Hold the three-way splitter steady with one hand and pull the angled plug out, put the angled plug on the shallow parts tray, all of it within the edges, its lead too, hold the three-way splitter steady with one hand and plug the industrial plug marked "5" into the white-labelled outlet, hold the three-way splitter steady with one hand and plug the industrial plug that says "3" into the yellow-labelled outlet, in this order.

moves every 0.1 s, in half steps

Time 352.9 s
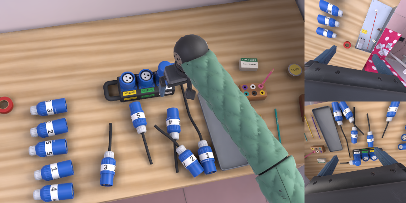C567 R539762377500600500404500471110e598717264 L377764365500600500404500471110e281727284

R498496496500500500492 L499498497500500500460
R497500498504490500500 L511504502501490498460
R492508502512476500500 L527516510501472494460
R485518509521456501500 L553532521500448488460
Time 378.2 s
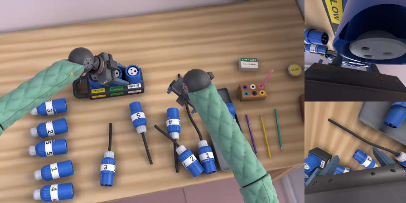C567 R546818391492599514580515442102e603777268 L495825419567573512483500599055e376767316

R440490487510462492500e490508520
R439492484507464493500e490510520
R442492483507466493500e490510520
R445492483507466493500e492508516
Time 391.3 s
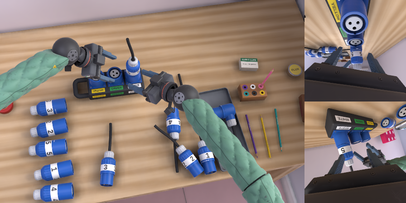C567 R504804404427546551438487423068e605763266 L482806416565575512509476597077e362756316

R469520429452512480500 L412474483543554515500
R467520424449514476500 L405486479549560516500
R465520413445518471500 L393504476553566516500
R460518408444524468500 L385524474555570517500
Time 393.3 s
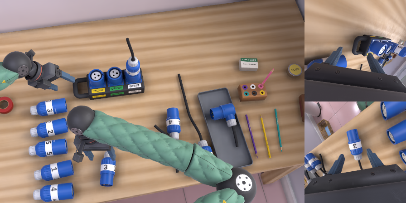C567 R479817336524593473404526506068e581780303 L440821407557582510581442513077e321765310

hold
hold
R501510503e499500502 L498496499500498500460
R506528506e500492500 L498496499500498500460
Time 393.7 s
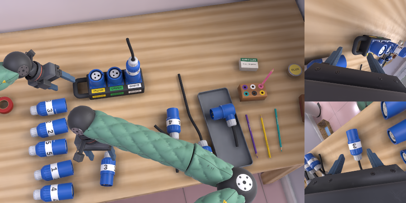C567 R479819336523593473404526506068e581780303 L440821407557582510581443514077e321765310

R512544507501498498500e505496496 L499496497500500500460
R513552501 L502500497
R512548496500498500500 L514514497500500500471
R509540489 L525530497
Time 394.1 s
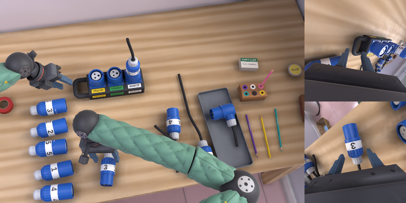C567 R482829337524593473404527505068e583779301 L441823407557582510581443514037e322766310

R509532489 L534540498
R506526490 L532540501500498500500
R502514492 L528536501
L521530501
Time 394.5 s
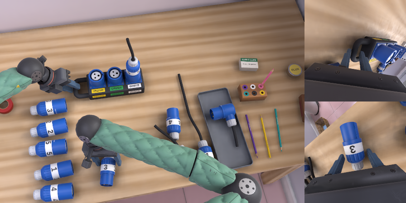C567 R483835336524593473404526504068e584781299 L448832408556582510581443515026e328771312

L513516498
R498496499
hold
hold
R499496497500500500460 L498496499500500500474
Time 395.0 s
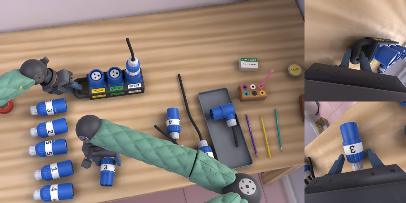C567 R483835336524593473404526504068e584781299 L449834408556582510581443515026e330772312

R499496497500500500460
R499496497500500500460 L499496497
hold
hold
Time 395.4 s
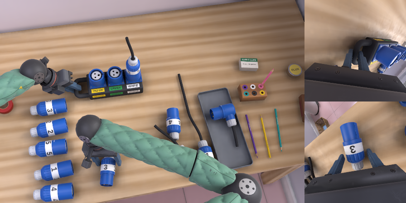C567 R483835336524593473404526504068e585781299 L449834408557582510580442514017e330772312

hold
R498498499500500500460
R498498499500500500490
R498494499502500501490 L504494498
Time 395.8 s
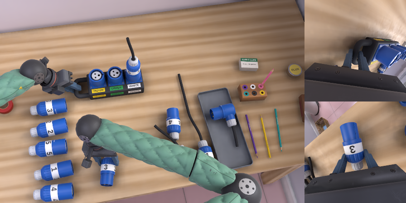C567 R483835336524593472404526504050e584781299 L449834408557582511581442514017e330772312

R499474497502500501490 L518496497
R499450497499496502500 L536498494
R495432504491482515500 L556496492499500502500
R492428509481468531500 L568496492498500503500
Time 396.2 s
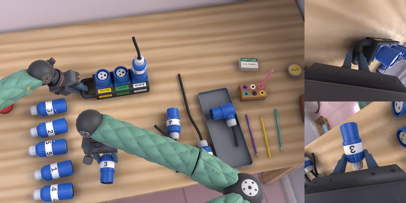C567 R483825337519594471402519495050e585778298 L457835408556582511581443516018e335772313

R492440514476454546500 L572496493
R490456517474446557500 L575496489501502503500
R487468520477442564500 L573496491
R487472520484442565500 L572496490502502501500
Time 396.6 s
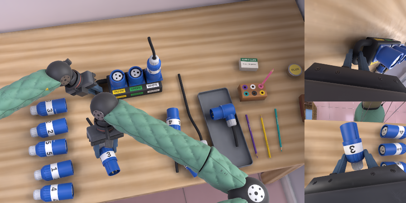C567 R481817340498591459409481462050e588776295 L470835407554584510582445517017e348770315

R488476519490446566500e506502490 L559496492
R487476520494446571500e505502491 L550498491502500501500
R487480520497448573500 L529496492
R489484521503450575500 L513496494
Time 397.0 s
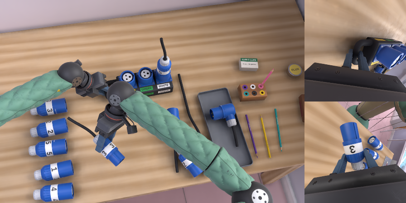C567 R478813345469579447457439434050e590776292 L479835406552585511583447517017e356769316

R489486521509454576500
R489488521514458577500
R489490521518462577500
R489494521522466579500
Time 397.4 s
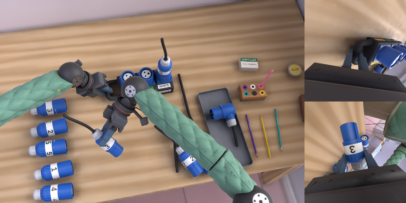C567 R476811351446561442514439422050e591780289 L479835406553584511582446517017e356770316

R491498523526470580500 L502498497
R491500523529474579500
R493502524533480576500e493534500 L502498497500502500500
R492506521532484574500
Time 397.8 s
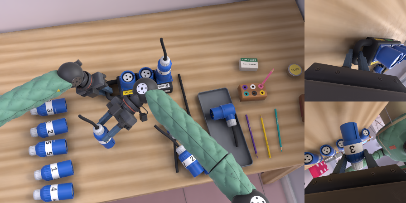C567 R475812355430540441551471419050e591785288 L479835406554584511582445517017e356770316

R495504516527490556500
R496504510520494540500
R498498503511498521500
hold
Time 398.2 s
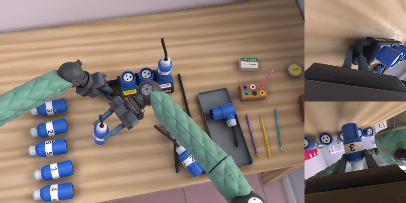C567 R474813358422526442560500420050e591790287 L479835406554584510582445517017e356770316

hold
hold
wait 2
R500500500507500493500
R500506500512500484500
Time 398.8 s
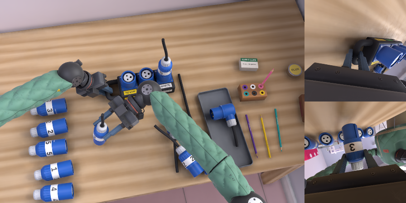C567 R474814358423528443560500420050e591789287 L479835406554584510582445517018e356770316

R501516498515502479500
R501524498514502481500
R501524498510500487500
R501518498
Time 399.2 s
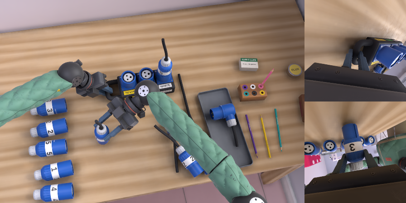C567 R475819359427543446559500420050e591788287 L479835406553584510582446517018e356770316

R499508497
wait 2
R499498497
hold
R499498497500500500526
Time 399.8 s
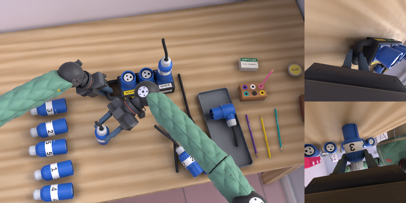C567 R475820359427543447559500420050e591788287 L479835406554584510582445517018e356770316

hold
hold
hold
hold
hold
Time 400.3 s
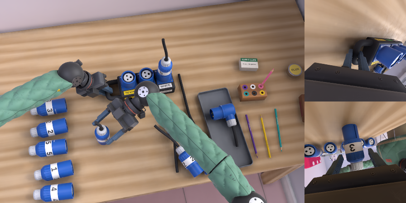C567 R475820359427543446559500420076e591788287 L479835406553584510582446517018e356770316

R498496499501506498500
R497498498503518495500
R497498498507532488500
R498498499509548482500
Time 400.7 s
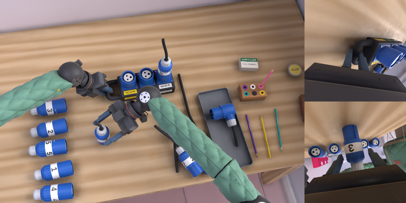C567 R474821359422549460546500411076e595784283 L479835406553584510582446517018e356770316

R499498502508560479500
R499498502506566478500
R499496502505570477500
R501498503503570480500
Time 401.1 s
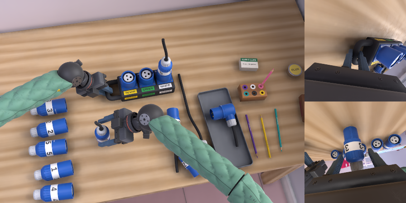C567 R474821359422563500500500400076e603769270 L479835406554584510582445517018e356771316

R501498503501568487500 L499496497
R499496502500558493500
R500496500500552496500
R500496500499550497500
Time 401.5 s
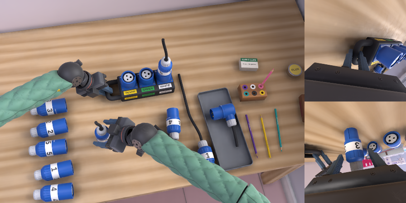C567 R475821360432567530460501409076e606760263 L479835406554584510582445517018e356771316

R500496500500548500500
R498496499502544504500
R499498497504542505500
R501498498505544503500
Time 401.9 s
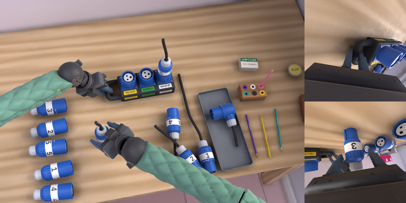C567 R475821360444565551433500426076e607758261 L479835406554584510582445517018e356771316

R500496500509546505500
R499494502510546506500
R500496500514548508500
R502496501518556509500
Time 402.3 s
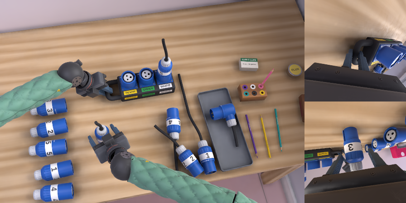C567 R475821361462557573412501453076e606762264 L479835406554584510582445517018e356771316

R502496501524562510500
R502494501528562508500e466598563
R503494499532564505500
R503492499533562504500
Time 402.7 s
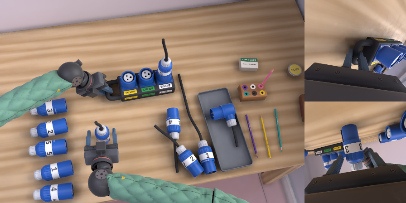C567 R476820361496539592400501496076e599780275 L479835406554584510582445516018e356771316

R502496497528554501500
R502498497523542497500e443592554
R500498496514528497500
R499498497507514497500 L502496497
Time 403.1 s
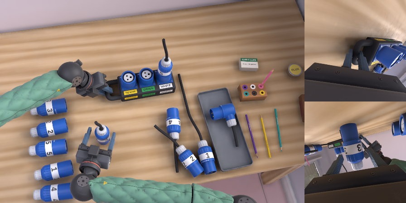C567 R476820361521526594402500521076e589799286 L479835406554584510582445516018e356770316

hold
hold
hold
R501496506 L499496497
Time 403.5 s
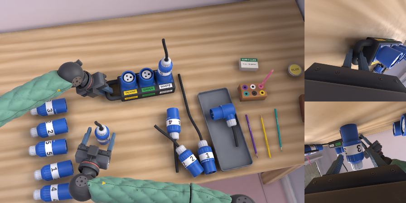C567 R476820361522526594403500522076e587800287 L479835406554584510582445517018e356771316

R504494509
R503494507
hold
hold
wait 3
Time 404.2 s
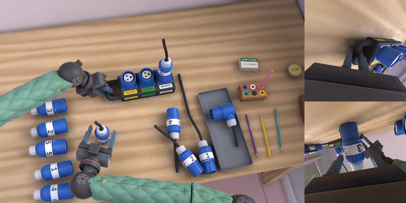C567 R477820363522526594403500522076e588799287 L479835406554584510582445516018e356771316

hold
R499496497500500500460
R499496497500500500460
R498496496502500501460
R497496498502500501460
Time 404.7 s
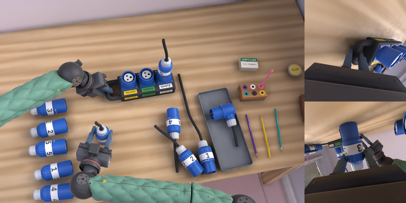C567 R477820363522526594403500522050e588799287 L479835406554584510582445516018e356771316

R498496499500500500490
R499498497500500500490
R499494497500500500490
R498474499
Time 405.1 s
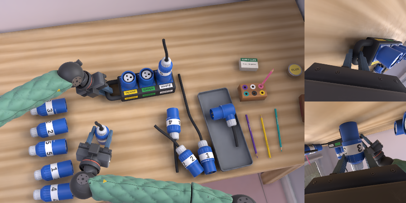C567 R477819363521526594403500522050e588799287 L479835406554584510582445516018e356771316

R501450506500498500500
R510428525500494500500
R521414550501488498500
R528416573500484500500
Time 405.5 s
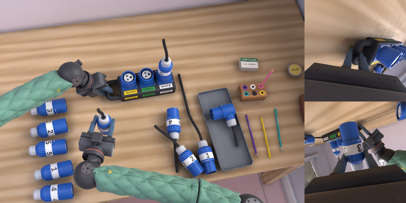C567 R480805371516526595401500517050e591792286 L479835406554584510582445516018e356770316

R535422587500482500500
R538432594502480501500
R540438602502480501500
R542452603500478500500
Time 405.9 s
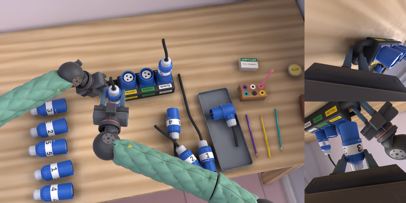C567 R488792391503526596400500503050e597779280 L479835406554584510582445516018e356771316

R543462606501478498500
R544474607503478499500e505480496
R538488599502478501500
R529506572500484500500
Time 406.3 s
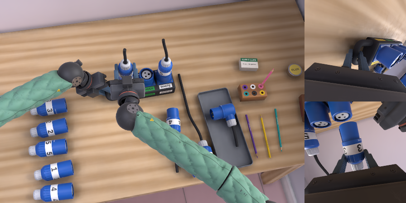C567 R496789411490526596401500490050e599774278 L479835406554584510582445516018e356771316

R516520538500492500500
R506516513
R502504501
hold
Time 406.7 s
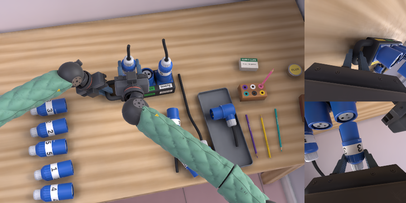C567 R498792416487526596401500486050e599774278 L479835406554584510582445516018e356770316

hold
hold
R497502498
R497508498501498498500
R498510496
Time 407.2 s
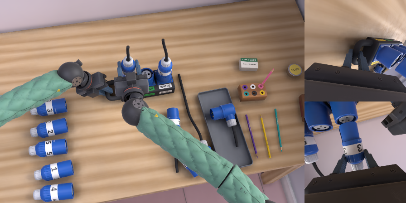C567 R498793416486526596401500486050e599775278 L479835406554584510582445516018e356771316

R499508497
R498508496
R498508496
R499506497
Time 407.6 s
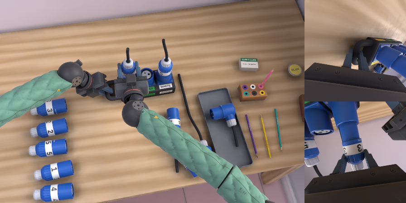C567 R498796416486526596401501485050e599775278 L479835406554584510582445516018e356771316

R499506497
R499506497
R498506499
hold
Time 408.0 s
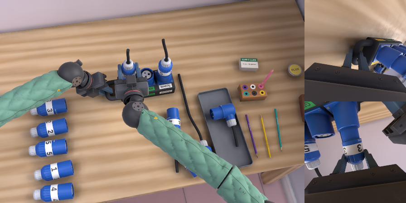C567 R498798416486526596401500486050e598776278 L479835406554584510582445516018e356771316

hold
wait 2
R498508496
R498518496500500500500
R499526497498500499500
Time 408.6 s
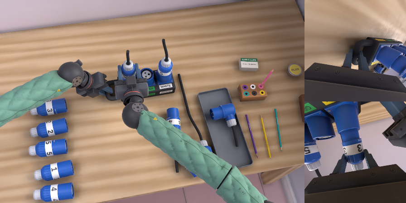C567 R498800416486525596401501486050e598777278 L479835406553584510582446516018e356770316

R498532499496500500500
R498538499494500499500
R498542499
R498548499493498500500
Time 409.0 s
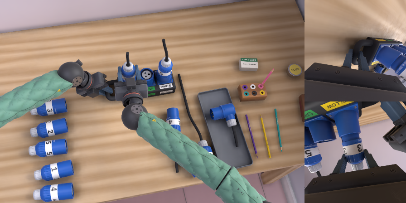C567 R498802416487525596401501486050e598778279 L479835406553584510582446516018e357771316

R498552499
R498548499
R498544499
hold
